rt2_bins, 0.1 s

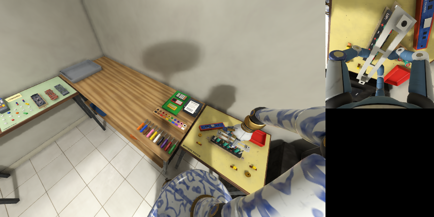R 460 20 884, 0 0 -100, 100 -1 0, 38, tips 0 -31 133, 21 14 131, -21 14 131. Base. Camera 2 196 1504, 51 38 -77, 59 -81 0

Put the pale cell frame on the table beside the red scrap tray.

0 131 123 136 128 128 128 215 128 128 128 128 128 128 128 128 128 128 128 128
